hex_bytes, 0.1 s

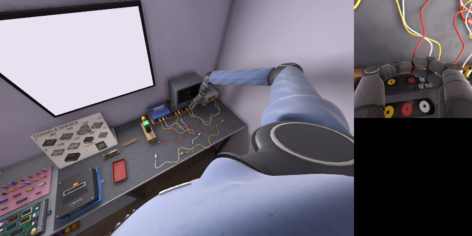R 170 857 776, -20 98 1, -87 -17 -47, 2, tips 0 -14 159, 15 9 160, -15 12 161. Base. Head -29 52. Camera 927, 0 79 62, 100 0 0

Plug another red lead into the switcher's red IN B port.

7DF7FF7FF8007FF80EFFF800800800800800800800800800800800800800800
